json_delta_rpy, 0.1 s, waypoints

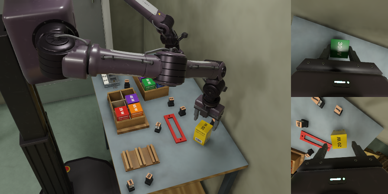R 598 -195 939, 0 0 -100, 56 -83 0, 80. L 659 252 910, 40 9 -91, 24 -97 1, 55. Base. Camera 120 -866 1867, 21 68 -71, 96 -29 1

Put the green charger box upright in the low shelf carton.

{"right": {"position": {"x": -0.4, "y": 0.4, "z": 0.4}}, "left": {"position": {"x": -0.5, "y": -0.2, "z": 39.7}, "rotation": {"roll": 0.2, "pitch": 0.1, "yaw": 0.0}, "grip": 0.48}, "base": {"forward": -0.5, "left": 0.5, "turn_left": 0.0}}
